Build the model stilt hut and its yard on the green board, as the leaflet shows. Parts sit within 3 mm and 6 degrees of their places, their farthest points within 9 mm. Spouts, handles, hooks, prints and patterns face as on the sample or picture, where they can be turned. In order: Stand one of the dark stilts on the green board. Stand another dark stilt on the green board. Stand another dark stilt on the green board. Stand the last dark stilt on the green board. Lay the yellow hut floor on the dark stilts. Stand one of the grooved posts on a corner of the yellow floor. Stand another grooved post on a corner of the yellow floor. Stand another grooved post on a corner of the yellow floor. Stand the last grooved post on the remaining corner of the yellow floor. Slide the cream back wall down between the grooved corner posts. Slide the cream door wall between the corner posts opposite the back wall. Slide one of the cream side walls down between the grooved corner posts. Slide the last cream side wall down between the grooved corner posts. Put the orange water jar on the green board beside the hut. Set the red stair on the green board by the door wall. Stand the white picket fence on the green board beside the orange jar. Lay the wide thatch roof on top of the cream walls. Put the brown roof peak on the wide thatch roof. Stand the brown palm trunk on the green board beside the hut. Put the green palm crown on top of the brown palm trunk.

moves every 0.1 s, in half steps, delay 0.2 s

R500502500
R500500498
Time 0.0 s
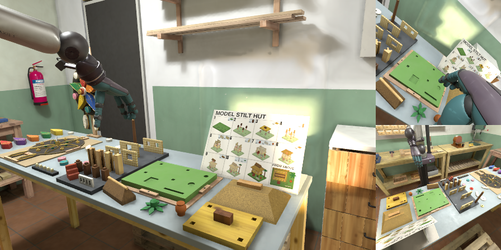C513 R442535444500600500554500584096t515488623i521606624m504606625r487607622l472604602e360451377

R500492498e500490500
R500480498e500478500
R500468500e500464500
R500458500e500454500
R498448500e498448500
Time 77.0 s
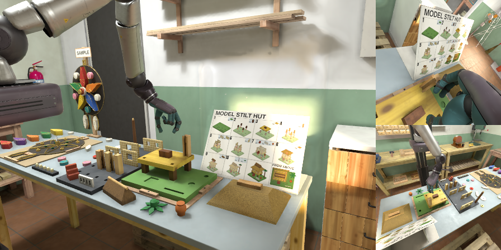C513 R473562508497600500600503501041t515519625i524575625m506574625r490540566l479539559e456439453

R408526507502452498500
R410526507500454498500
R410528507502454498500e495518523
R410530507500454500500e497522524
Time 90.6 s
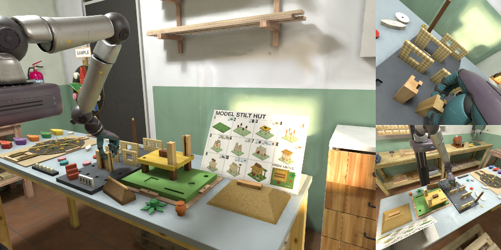C513 R409591521500600500555500584023t515526624i524563626m506563626r490540566l478539559e440465481

Rt501515496i499494498m499493497
R500494498r500500497
R500478498t501514496i499492498m499492497r500500497l500500498
R500462498500506500500l500500498
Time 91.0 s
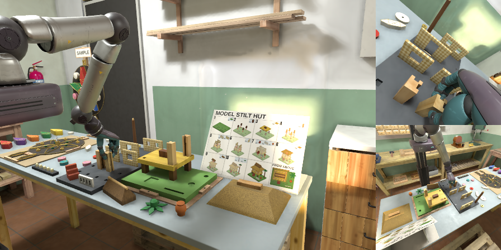C513 R409591521500600500555500584021t515527624i524563625m506563625r490540563l479539557e440465481

R502450498500518500500r500500497l501501498
R508444499500530500500r500500497l501501498
R514438502500540500500e495454489
R526438504500546500500r500501498l500500498
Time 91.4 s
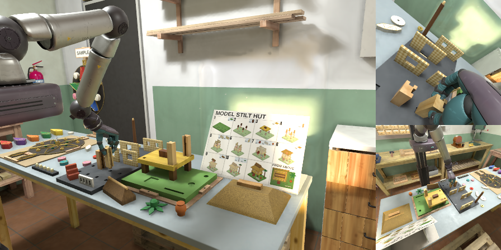C513 R410583521500600500561500579020t515527624i524562625m506562625r491540559l479540554e439458480

R536442503500548500500
R548450503500548500500
R556458506500548500500r499501499l500501499
R564466507500548500500
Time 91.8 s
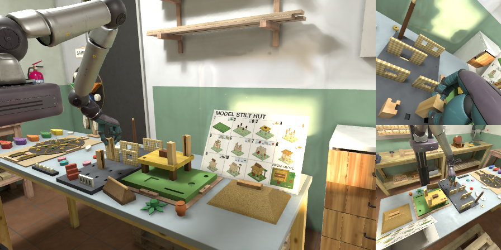C513 R414574522500600500578500562020t515527624i524562625m506562625r491541558l479540552e440452478

R568476508500548500500
R570482508500546500500m500493498r500501499l500501499
R572488508500546500500
R572490508500548500500
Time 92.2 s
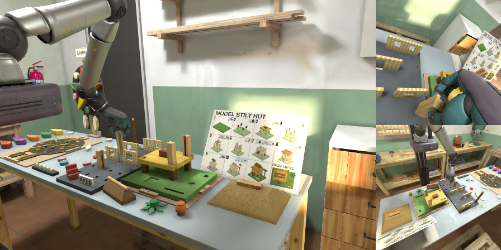C513 R425568523499600500592500538020t515527624i524562625m506562625r490541557l479541552e441448475

R572490506500548500500
R572490506500548500500
R572490508500548500500e522516489
R572490508500548500500
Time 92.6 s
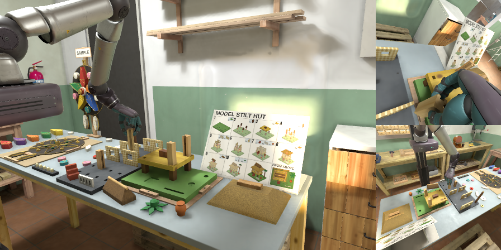C513 R437566525499600500599501511020t515527624i524562625m506562626r490542556l478542551e444448473

R572490508500548500500
R572492506500546500500
R572494508500546500500
R572498508500546500500
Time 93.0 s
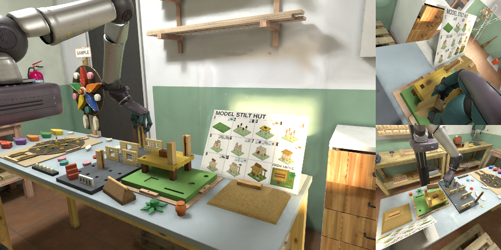C513 R450564527499600501598501480020t515527624i524562625m506562626r490542556l478542551e448451471

R572504508500548500500
R562510505500544498500
R544518502500536498500
R524520501500524498500
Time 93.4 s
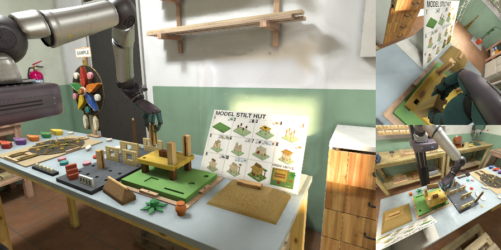C513 R461564528499600501590501457020t515527624i524562625m506562626r490542556l478542551e449455472

hold
R504506499500504500500
R500502498
hold
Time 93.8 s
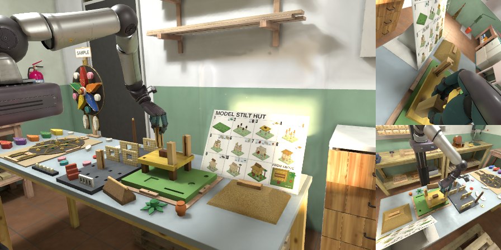C513 R466567529500600501583500445020t515527624i524562625m506562626r490542556l478542551e449461473

hold
R500506498498498502500
R501510496
R501516496498498502500
R500520498
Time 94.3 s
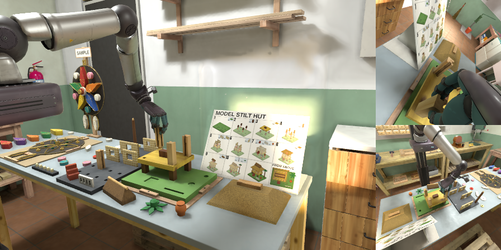C513 R466567529499600500584501445020t515527624i524562625m506562626r490542556l478542551e449461473

R500522498
R500522498
R498516498t500514497m500492497r500501500
R498512498
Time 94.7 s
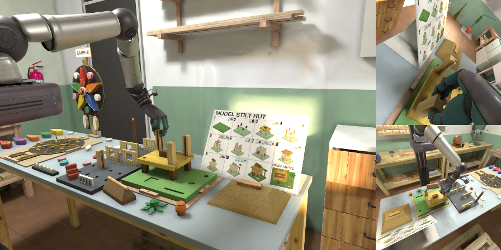C513 R466571529499600499584501446020t515527624i524562625m506562626r490542556l478542551e449464474

hold
hold
hold
R498502498t501511498i499495499m500495498
Rt500504499i500498499m500498499
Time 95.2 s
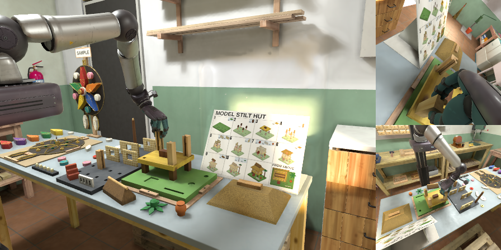C513 R466571529499600499584501446022t514526624i524562625m507563626r490543556l478542551e449464474

R498500498t500499500i500501500m500501500
Rt500497500i500503500m500503500
Rt500495500i500505500m500505500
R498498498t500491500i500512500m500513500r500500503l500498504
R500486498t501495500i500510500m500510500r500499504l500499503
R500470498t501498500i500506500r500498507l501498506
R500454498t501501500m500501500l500500503
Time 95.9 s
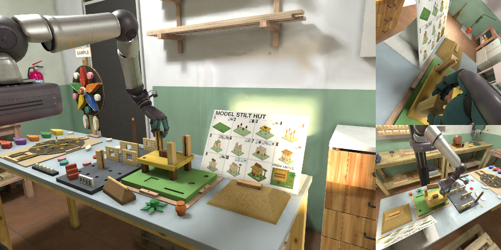C513 R466571529499600499584501446033t514521624i524568625m507569626r490543557l478542552e449464474

R503450494r499500503l500500503
R512460488r500500502l500500502
R523478481r500500502
R529496480
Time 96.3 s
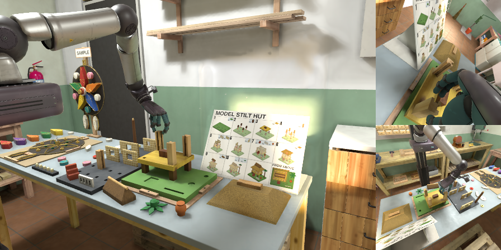C513 R466565529499600499584501446041t515519624i524574625m507575626r490541563l478540557e449460473

R527512480r500499501l500499501
R518520486r500499501
R509526491
R503526496l501500501
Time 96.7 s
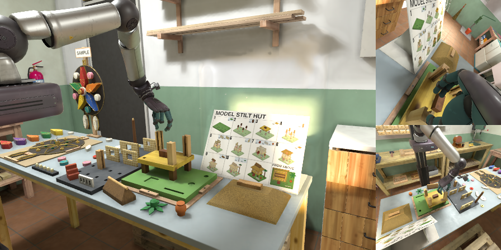C513 R470563526499600499584501446041t515519624i524574625m507575626r490541565l478540559e452457470

R499528496
R499528496
R497526495
R499516496
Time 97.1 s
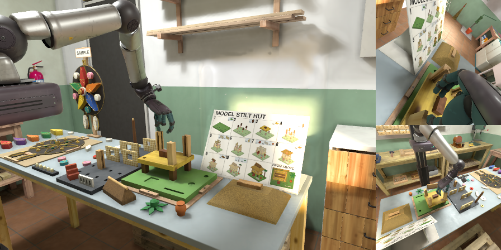C513 R472565526499600500584501446041t514519624i524574625m507575626r490540566l479539560e452458469

R499506496
R499494496t502501501
R499486496t503501501
R498486498
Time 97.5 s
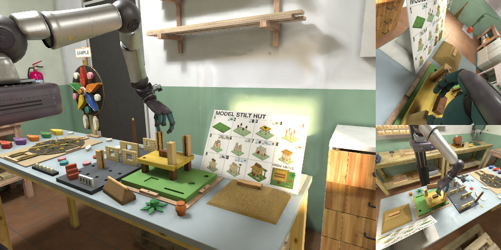C513 R472565525498600501584503446041t514519624i524574625m507575626r490540566l479539560e453458469

Rt500501500
Rt499500500
hold
hold
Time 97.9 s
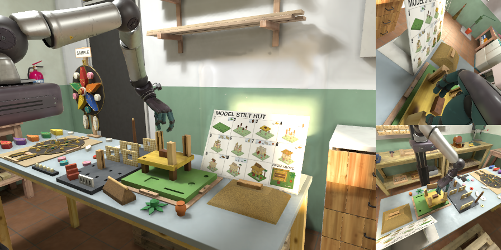C513 R472563525499600499584501446040t516520625i524574625m507575626r490540566l479539560e452457469

R492488499500492500500
R482476499500482500500
R460470500500470500500
R437478501500462500500
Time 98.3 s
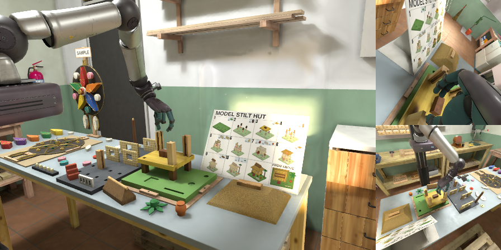C513 R471562525499600499585501448040t515520625i524574625m507575626r490540566l479539560e452457469

R421490503500456500500
R413502504500452500500
R413510504500452500500
R413516502502452500500
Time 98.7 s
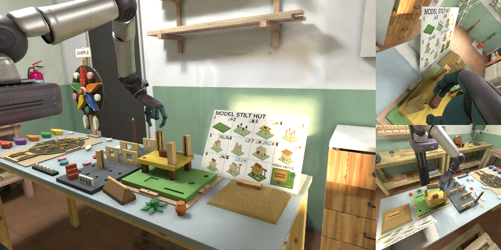C513 R461558526499600499595500468040t515520625i524574625m507575626r490540566l479539560e450450468

R415520504502452500500
R415522502500452500500
R415524502500452500500e483504518
R415524502500454500500
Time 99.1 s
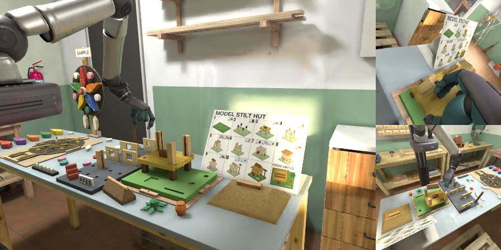C513 R447561527500600499600500495040t515520625i524574625m507575626r490540566l479539560e447447470

R415526502502454500500
R415528504502454502500
R417530504500452500500
R417530504500452500500
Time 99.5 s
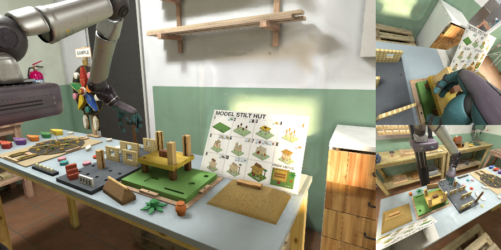C513 R431565527500600499597500526040t515520625i524574625m507575626r490540566l479539560e442448474

R419530503500452500500
R417528502502452500500
R417530502502452500500e479522523
R419532503502452500500
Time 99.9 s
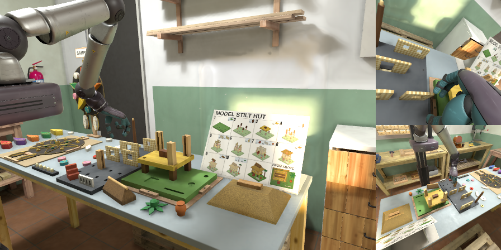C513 R418570528500600499587500549040t515520625i524574625m507575626r490540566l479539560e439449478

R421536503500454500500
R425540503500454500500
R435544501500458500500
R451546501500466500500
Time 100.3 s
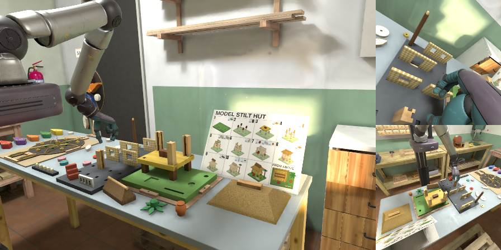C513 R403576529501600499568500573040t515520625i524574625m507575626r490540566l479539560e433454483

R472550498502478502500
R488554498
R496556497e505552509
R500552498500500500500
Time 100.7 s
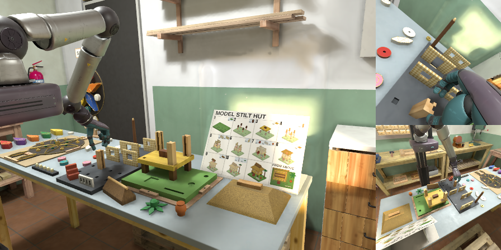C513 R397584529500600500555500583040t515520625i524574625m507575626r490540566l479539560e431461486

R500536498
hold
hold
hold
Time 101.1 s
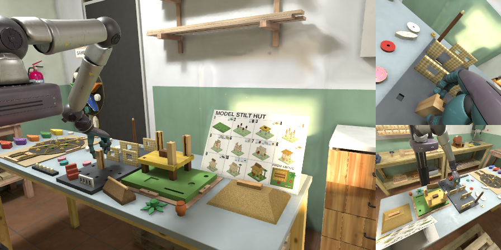C513 R397591529500600499555501583040t515520625i524574625m507575626r490540566l479539560e431467487

Rt500506500i500495500m499494500
hold
Rt500506500i500495500m500494500
Rt500505500i500495500m500494500
Rt499505500i500495500m500494500
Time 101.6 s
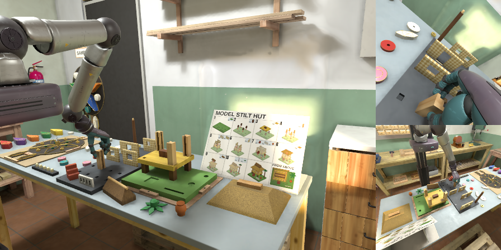C513 R397591529500600500555500583029t516525625i524569625m506569626r490540566l479539560e431467488

Rt499505500i500495500m500494500
Rt500500499i500495500m500499499
Rt500505498i499499499m500497498
Rt501511497i499497499m500495498r500501498l500500498
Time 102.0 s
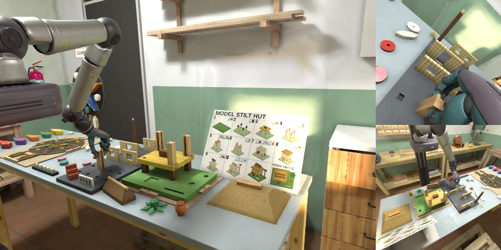C513 R397591529500600500555500583022t515528625i524565626m506565626r490540566l479539560e431467488

Rt502517495i499495498m500493497r500500497
R500498498m500492497r500500497l501500497
R500486498t501515496i499493498r500500497
R503470496t501514496r500500497l501500497
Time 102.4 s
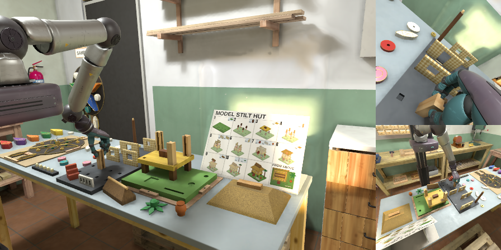C513 R397591529500600500555500583021t515529624i524565625m507565625r490540564l479539558e431467488

R517454492r500500497
R537444483r500500497l500500498
R567438471r500500497l500500498
R588436462e559426438
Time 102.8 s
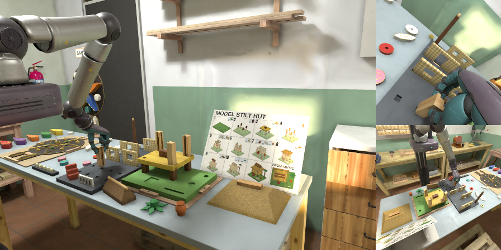C513 R399584529500600500555500583020t516529624i524565625m507564625r490540560l479539555e433461485

R603440454r500501498l500501498e567426425
R608442453
R612446451
R612448451r499501499l500501499
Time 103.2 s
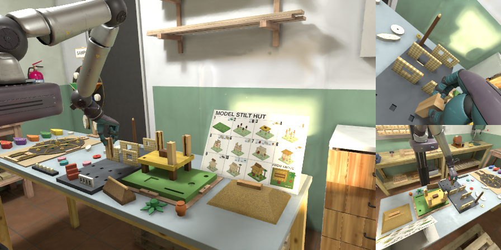C513 R415574522500600500555500583020t516529624i524565625m507564625r491541557l479540552e443448474

R614454450e545436407
R614460450e541446407
R616470450r500502499l500501499e541460409
R612484451
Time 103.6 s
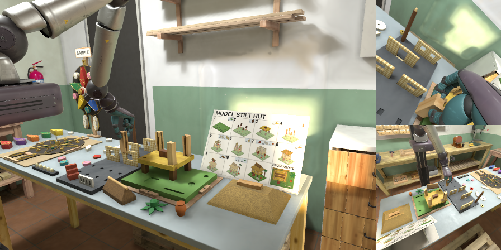C513 R431566515500600500555500583020t516529624i524565625m507564625r490541557l478541551e449439463

R586508462
R556526474
R526528488
hold
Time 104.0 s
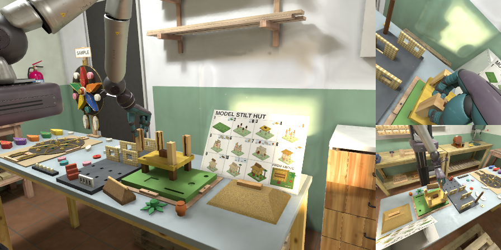C513 R449564508500600500555500583020t516529624i524565625m507564625r490543556l478542551e456434449

R502506498
hold
hold
R498508498502496500500
R496514497504494501500
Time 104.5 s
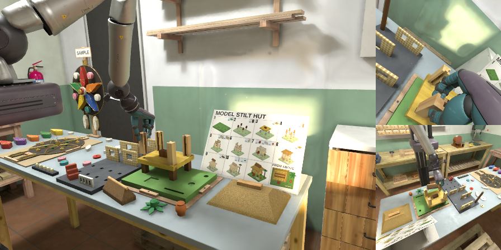C513 R451567507500600500555500583020t516529624i524565625m507564625r490543556l478542551e458437448

R498520498504494501500
R498522498
R498524498502498500500
R498522498
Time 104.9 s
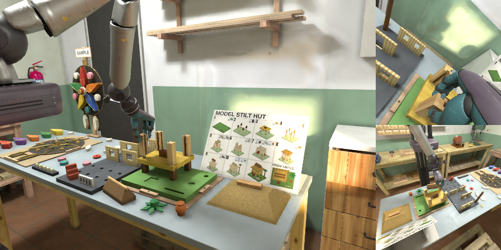C513 R451569507500600501553499585020t516529624i524565625m507564625r490543556l478542551e460439447

R500516498
hold
hold
hold
